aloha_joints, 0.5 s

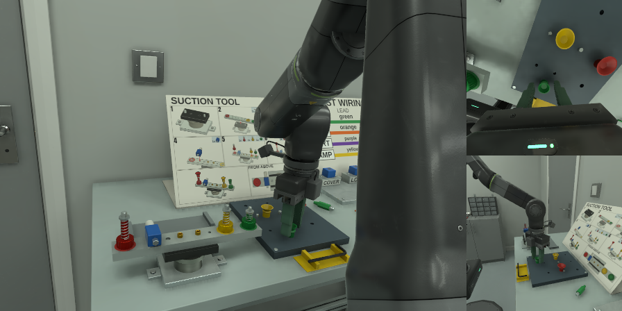R joints 12 31 88 0 60 136, 506 -162 40, 0 0 -100, 52 -85 0, 39. Torso joints 374. Base. Camera 18 194 364, 88 -38 -29, -37 -92 7
[0.212, 0.549, 1.542, 0.002, 1.049, 2.382, 0.36, 0.374, 0.000, 0.000, 0.000]

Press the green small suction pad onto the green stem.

[0.211, 0.550, 1.541, 0.002, 1.050, 2.383, 0.00, 0.374, 0.000, 0.000, 0.000]
